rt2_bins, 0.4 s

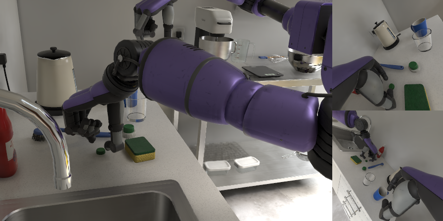R 648 -594 235, 3 1 -100, 94 34 3, 23, tips 29 47 196, 29 117 198, 11 76 129, -17 70 116, -37 68 104. L 903 -197 27, 2 -3 -100, -64 76 -3, 23, tips 29 -47 196, 29 -117 198, 11 -76 130, -17 -70 116, -37 -68 104. Camera 964 671 491, -27 -89 -38, -96 27 4

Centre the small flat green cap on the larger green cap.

0 128 128 128 128 128 128 220 128 128 128 128 128 128 128 128 128 128 128 128 128 128 128 128 128 122 128 128 128 233 128 123 127 128 132 127 128 128 125 129 127 126 128 128 126
